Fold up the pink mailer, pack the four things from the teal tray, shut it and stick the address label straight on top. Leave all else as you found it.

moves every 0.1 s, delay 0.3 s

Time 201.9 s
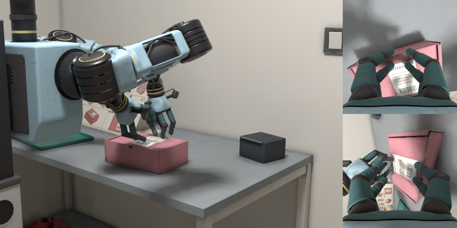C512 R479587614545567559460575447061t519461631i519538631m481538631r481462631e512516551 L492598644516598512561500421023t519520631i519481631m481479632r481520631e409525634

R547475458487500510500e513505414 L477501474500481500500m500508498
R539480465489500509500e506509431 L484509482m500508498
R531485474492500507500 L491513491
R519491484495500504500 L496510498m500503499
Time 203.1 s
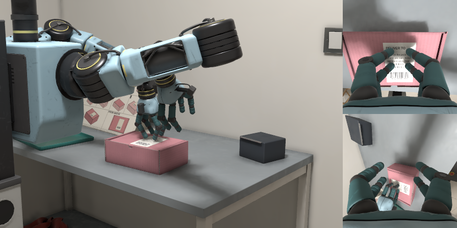C512 R507574591530586541449551431063t519460631i519540631m481540631r481460631e524514501 L483597634512598517581500441023t519520631i519481631m481480631r481520631e406516635

L493513491
L497510497
hold
hold
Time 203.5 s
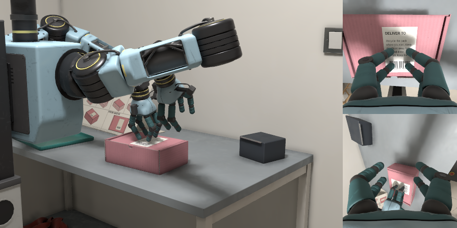C512 R506574591530586541449551431063t519460631i519540631m481540631r481460631e524514501 L479597628513598517581500441023t519520631i519481631m481480631r481520631e403513635

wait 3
R498499500 Lm500500501r500499501
hold
hold
L497487500t500512499i500488500m500486500r500513500
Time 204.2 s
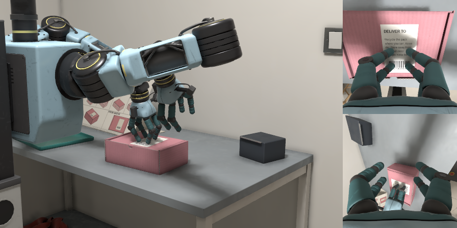C512 R506574591530586541449551431063t519460631i519540631m481540631r481460631e524514502 L479599628513598517581500441023t519520631i519481631m481481631r481520631e404514635

L495471503t500517500i500482500m500478500r500522500
L484458513t500515500r500519499
L471457523i500491500m500491499r500509499
L458462533m500499500r500501500e452479516
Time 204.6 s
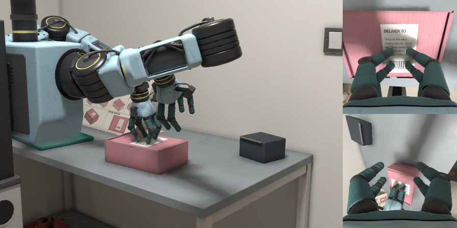C512 R506574591530586541449551431063t519460631i519540631m481540631r481460631e524514502 L479598627512598517581500441027t519522631i519479631m481478631r481521631e403514635

L451467540e445482516
L448471543r500499500
L449473542m500501500
L456478536
